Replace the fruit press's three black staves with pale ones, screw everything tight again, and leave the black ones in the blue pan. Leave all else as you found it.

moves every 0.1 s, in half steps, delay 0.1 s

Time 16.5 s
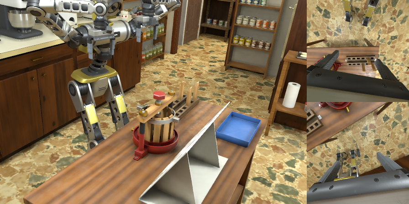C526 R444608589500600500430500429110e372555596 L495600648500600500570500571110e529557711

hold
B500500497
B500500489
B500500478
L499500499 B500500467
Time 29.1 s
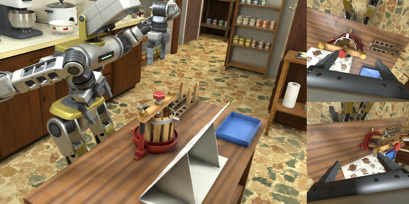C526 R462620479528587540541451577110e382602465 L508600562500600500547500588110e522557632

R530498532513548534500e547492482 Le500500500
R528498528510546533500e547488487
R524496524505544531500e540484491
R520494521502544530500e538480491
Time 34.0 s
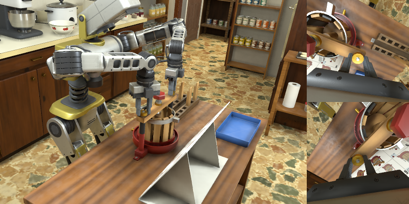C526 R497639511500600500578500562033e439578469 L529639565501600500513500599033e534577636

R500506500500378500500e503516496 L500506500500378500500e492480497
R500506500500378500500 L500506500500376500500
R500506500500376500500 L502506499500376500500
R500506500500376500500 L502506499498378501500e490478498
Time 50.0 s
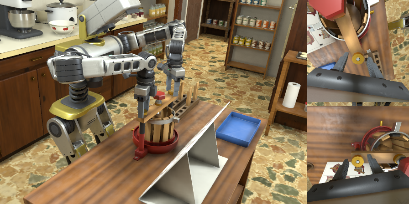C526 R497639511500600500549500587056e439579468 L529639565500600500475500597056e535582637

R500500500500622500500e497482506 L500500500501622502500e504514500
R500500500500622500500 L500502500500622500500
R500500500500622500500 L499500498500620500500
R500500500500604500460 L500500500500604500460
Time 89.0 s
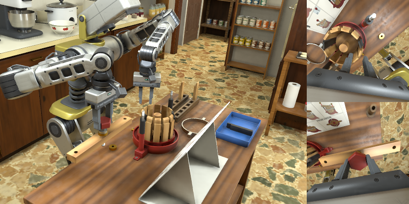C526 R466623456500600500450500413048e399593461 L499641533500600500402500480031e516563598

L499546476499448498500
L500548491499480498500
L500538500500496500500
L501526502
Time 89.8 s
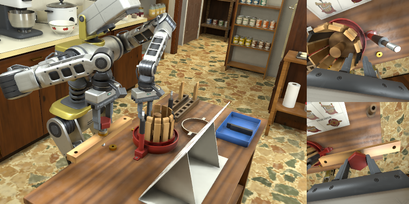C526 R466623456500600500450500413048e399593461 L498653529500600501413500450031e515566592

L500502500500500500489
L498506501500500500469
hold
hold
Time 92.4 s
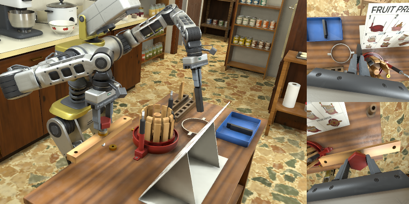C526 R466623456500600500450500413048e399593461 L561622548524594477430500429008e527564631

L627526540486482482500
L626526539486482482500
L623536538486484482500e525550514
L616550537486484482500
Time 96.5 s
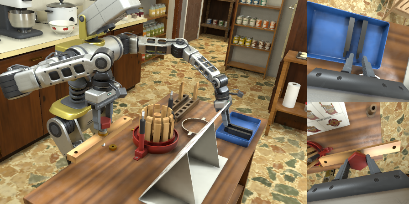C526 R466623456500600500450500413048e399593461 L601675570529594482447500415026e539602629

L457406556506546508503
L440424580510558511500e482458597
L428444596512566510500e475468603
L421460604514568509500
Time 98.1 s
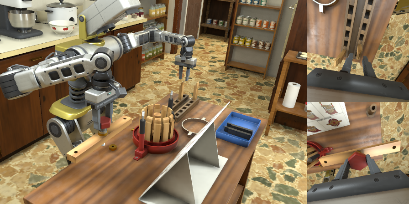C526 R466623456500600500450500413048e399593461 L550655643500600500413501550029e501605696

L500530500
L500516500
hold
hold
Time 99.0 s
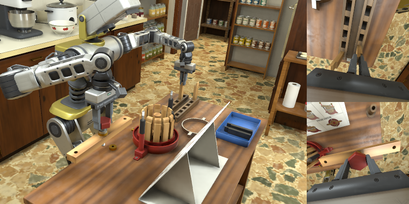C526 R466623456500600500450500413048e399593461 L550659644500600500413500550008e501605696

hold
L500502500
L500490500
L500470500
L499438498
L495414491500498500500
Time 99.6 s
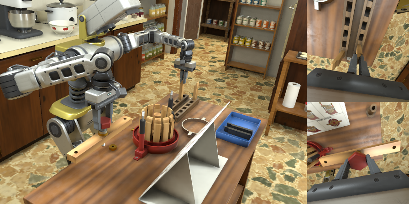C526 R466623456500600500450500413048e399593461 L550655644500600500413500550008e501605696

L486406469500490500500
L474410441501482502500
L461424416501476502500e546450463
L454442398500472500500e549436455
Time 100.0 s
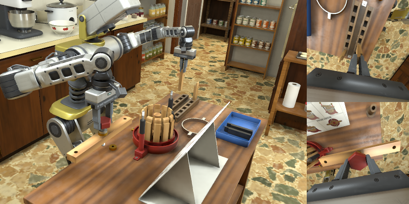C526 R466623456500600500450500413048e399593461 L546636634500600500409500541008e506600693

L450458391500468500500
L448470387498468501500
L447476384498468501500
L447478384498468501500e544432412
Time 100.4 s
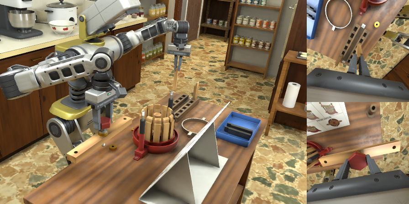C526 R466623456500600500450500413048e399593461 L536627611500600501402500520008e517587682

L447478384498468501500e535428403
L448478383498466501500e528432393
L447478381498466501500e520438386
L447478381497468499500e509444383
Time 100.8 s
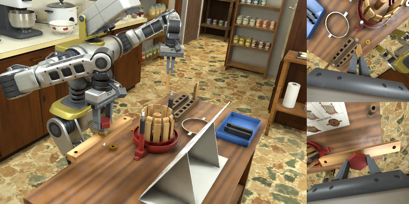C526 R466623456500600500450500413048e399593461 L524622586500600501400500496008e525572661

L447476381497468499500e498450382
L447476381498468501500e488456380
L447478381498468501500e479462380
L448480383497468499500e471470382
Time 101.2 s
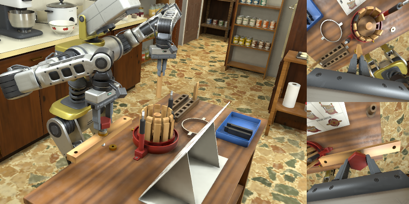C526 R466623456500600500450500413048e399593461 L513617561500600501404500472008e525560635

L448482383497470499500e463480384
L449488384498472501500e456490388
L456504401498480501500
L469518426497490499500
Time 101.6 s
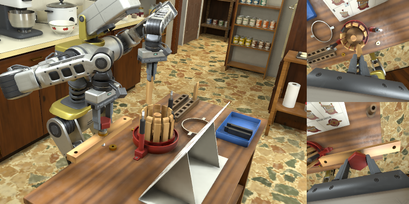C526 R466623456500600500450500413048e399593461 L502614537500600501412500453008e517556610

L483528459
L494530485
L501520497
hold
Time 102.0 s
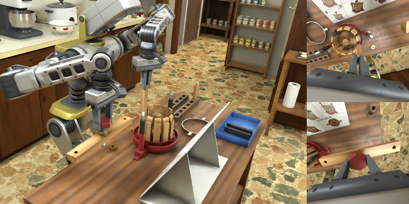C526 R466623456500600500450500413048e399593461 L498620529500600500413500450008e513558599

L501500502
hold
L501500502500498500500
L500508500
L502522499500498500500
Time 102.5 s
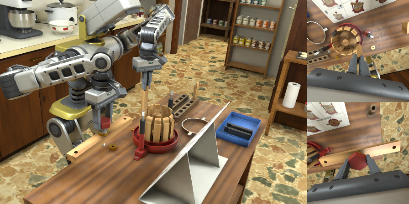C526 R466623456500600500450500413048e399593461 L499620529500600500414500450008e514558600

L502544499
L500564500
L500574500
L500576500
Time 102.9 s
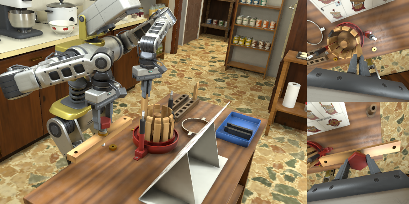C526 R466623456500600500450500413048e399593461 L499631529500600500414500449008e515561598

L500570500
L500560500
L498546501
L498532501e501508493
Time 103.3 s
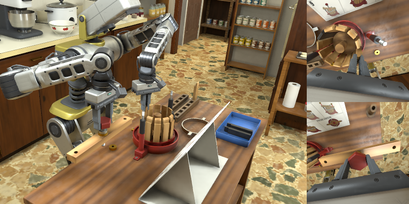C526 R466623456500600500450500413048e399593461 L499646529500600500414500449008e518568595

L501524502e499504494
L501520502
L500522500
L500522500
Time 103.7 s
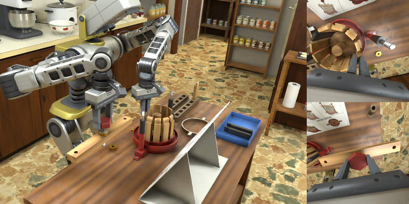C526 R466623456500600500450500413048e399593461 L499651529500600500414500449008e518570593

L500518500
L500512500
L500506500
hold
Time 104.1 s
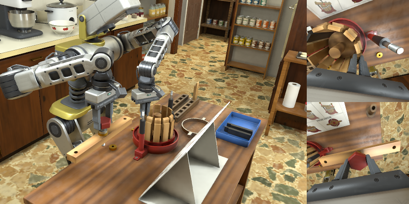C526 R466623456500600500450500413048e399593461 L499654529500600500414500449008e518571593

hold
L500502500500500500520
L500498500
L500486500
L500470500
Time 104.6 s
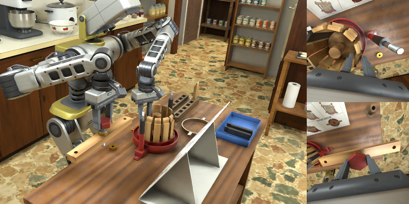C526 R466623456500600500450500413048e399593461 L499654529500600501414500449028e518571592

L505454502500502500500
L513446504500506500500
L543450509500520500500
L574460516500536500503
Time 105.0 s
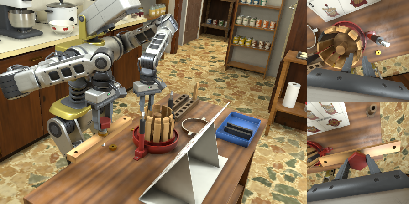C526 R466623456500600500450500413048e399593461 L503642530500600500411500455028e519567597

L601480525500548500500
L610496531500554500500
L597518531500548500500
L572534526500538500500
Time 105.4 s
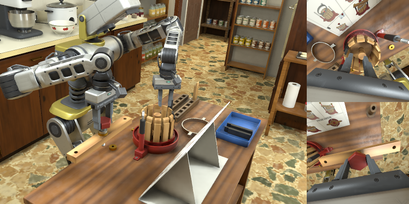C526 R466623456500600500450500413048e399593461 L522640535500600500401500486031e525571605

L540546516500524500500
L516550505
L503542501
L500528500e501508493
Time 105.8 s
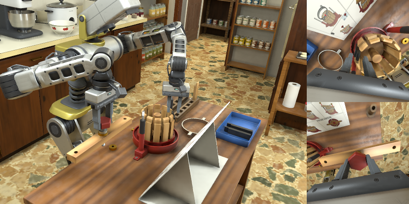C526 R466623456500600500450500413048e399593461 L530650538500600500400500500031e530578608

L498514501e497498495
L498504501
hold
hold
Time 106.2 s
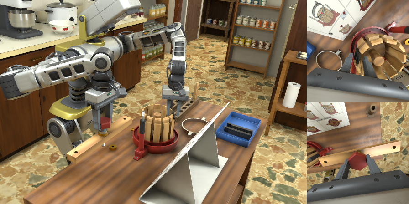C526 R466623456500600500450500413048e399593461 L530653538500600500400500500031e530579607

L500502500500500500489
L498504501500500500469
hold
hold
hold
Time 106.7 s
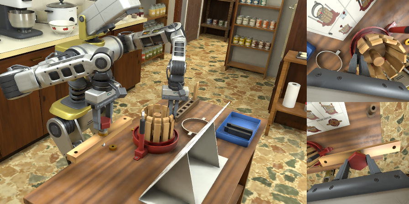C526 R466623456500600500450500413048e399593461 L529653538500600500400500500008e530579607

hold
L501488502
L501470502
L500438500
L498410501
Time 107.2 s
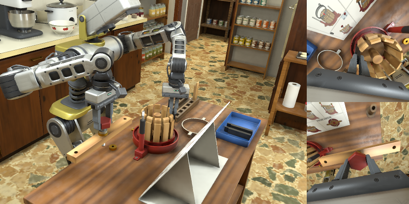C526 R466623456500600500450500413048e399593461 L530649538500600500400500500008e530578608

L500388500
L500382500
L500388500
L503402501
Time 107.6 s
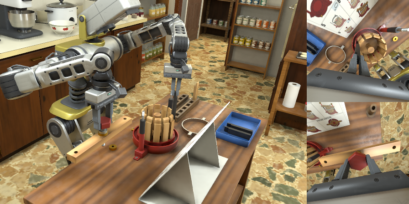C526 R466623456500600500450500413048e399593461 L529625538500600500400500500008e526569610

L519432506499496498500
L541464510496490500500
L571498515487480500500e513504529
L592522518479468498500
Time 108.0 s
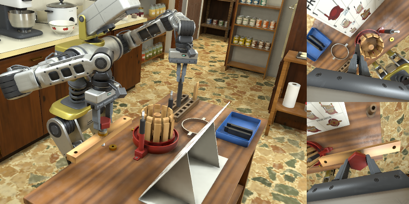C526 R466623456500600500450500413048e399593461 L535613539500600497400500495008e524565611

L608536521475458495500
L615544522473454491500
L617546523472454490500
L618544524473454487500
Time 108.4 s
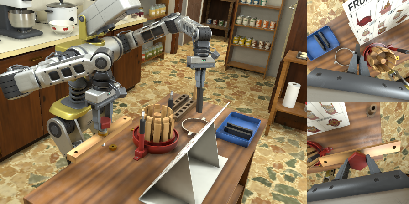C526 R466623456500600500450500413048e399593461 L559621543508598480406500465008e529569621

L620540528474454484500
L623540529475454482500
L618546529476454481500
L611554528478454480500
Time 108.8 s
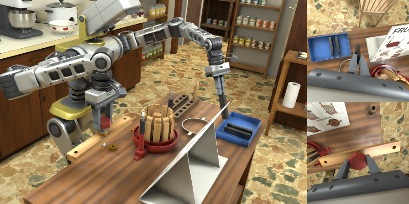C526 R466623456500600500450500413048e399593461 L588632550530589467427500432008e534578630

L593570524482456478500e509526500
L573586519485462479500
L540596508490476485500e512546489
L515596503496488493500e512552489
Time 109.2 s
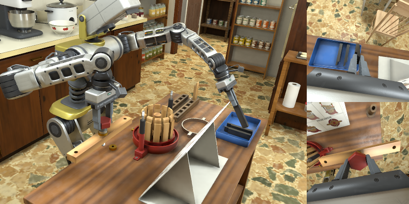C526 R466623456500600500450500413048e399593461 L604649554551580469447500415008e536586629

L503574501
L500546500
L499522498
L497508499
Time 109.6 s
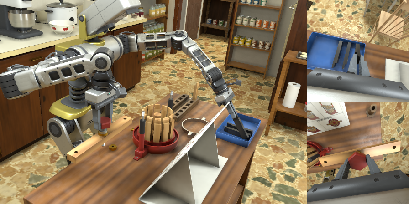C526 R466623456500600500450500413048e399593461 L604661554552580469449500414008e538592627

hold
hold
L496506497
L493516495
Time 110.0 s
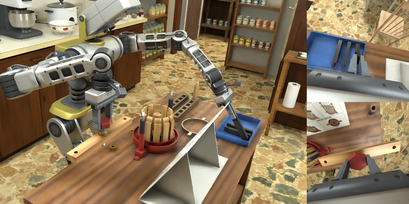C526 R466623456500600500450500413048e399593461 L604661554552580469449500414008e538592627

L484522499502500504500
L476524506504500507500
L472528512506500511500
L466540517508500516500
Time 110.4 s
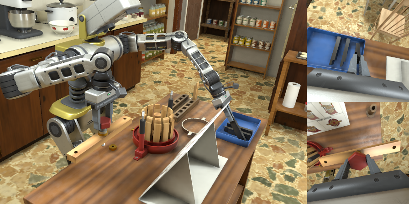C526 R466623456500600500450500413048e399593461 L600664554551581470449500414008e538593627

L469550518510500520500
L474558516511500521500
L481560512513500520500
L487558509512500519500
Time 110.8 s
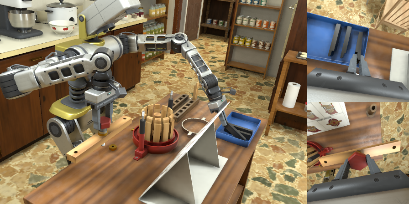C526 R466623456500600500450500413048e399593461 L595675557540589477449500414009e538597627

L494554505509500518500
L496546502508500516500
L498536501508502512500
L500526500506500508500
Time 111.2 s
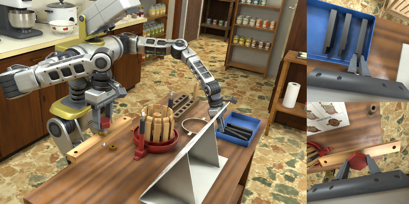C526 R466623456500600500450500413048e399593461 L594683558532593481449500414008e538604622

hold
hold
L499504503502500504500
hold
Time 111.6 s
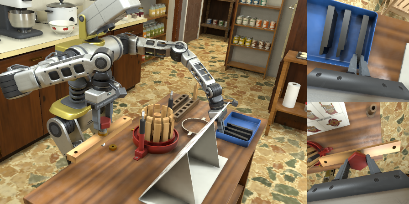C526 R466623456500600500450500413048e399593461 L594685558531593482449500414008e538605621

hold
L499504503502500504518
L499500503
L499486503
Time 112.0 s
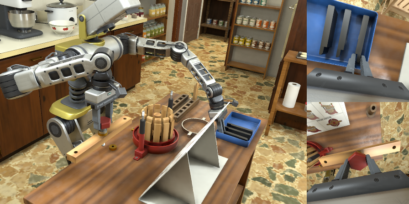C526 R466623456500600500450500413048e399593461 L594685558530594482449500414026e538605621

L498464501
L498434505500496500500
L497410513501490502500
L492400540503472505500e497430533
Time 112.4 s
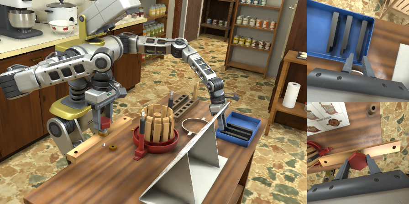C526 R466623456500600500450500413048e399593461 L594675559530594483451500413026e538601623

L482406570504452512503e493428547
L474424601505440513500e488434565
L467444619504436516500e486452582
L465460628501432515500e484476596
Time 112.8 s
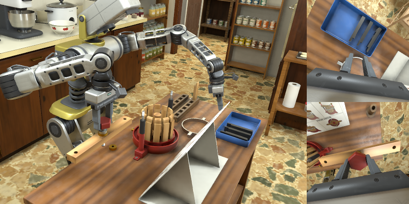C526 R466623456500600500450500413048e399593461 L589655578525597497490500401029e536584638

L464468631499432516500e480490600
L465474633499432516500e473496600
L464478631497432515500e469512601
L464482631494432514500e463522602
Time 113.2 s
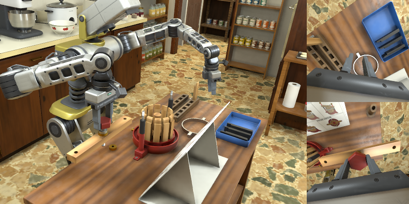C526 R466623456500600500450500413048e399593461 L581649606514599505539499408029e530583660

L465484633494432514500
L467488632491432514500
L469498627490436512500
L473514609491450509500
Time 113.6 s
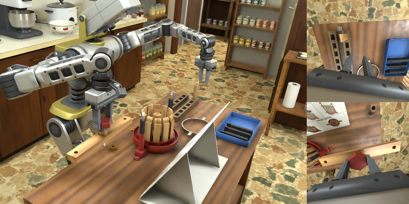C526 R466623456500600500450500413048e399593461 L574646633503600502578499437029e519590680

L478530583497468506500
L489546548499484503500
L497554520
L500546504
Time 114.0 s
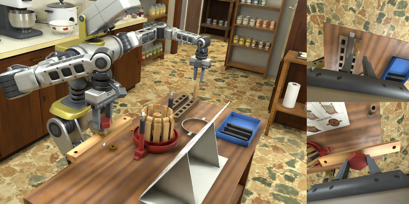C526 R466623456500600500450500413048e399593461 L571653645500600500586500450029e513595687

L499530503
L500514500
hold
L500500500
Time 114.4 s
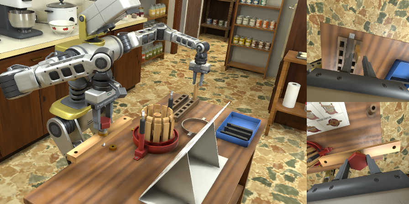C526 R466623456500600500450500413048e399593461 L571659645500600500586500449029e513597687

hold
L500500500500498500491
L500504500
L500506500500498500480
L500506500
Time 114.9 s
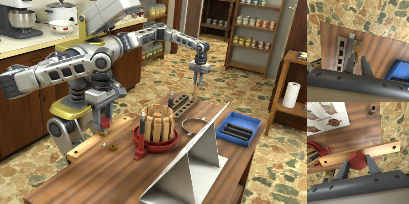C526 R466623456500600500450500413048e399593461 L571659645500600500587500450020e513597687

hold
hold
L501502502
L501488502
L500470500
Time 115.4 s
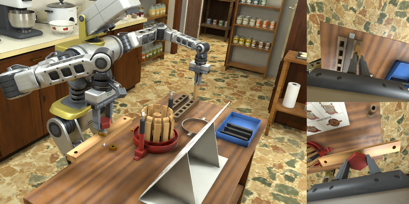C526 R466623456500600500450500413048e399593461 L571659645500600500587500451008e513597687

L498442496
L494422489500506500500
L485416463500524500500
L474424432500546500500
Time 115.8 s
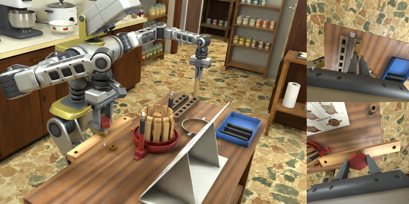C526 R466623456500600500450500413048e399593461 L571648644500600500586500449008e513595687

L464438404500568500500
L458450389501582502500
L456462383501590502500
L455468382498592501500e534458440
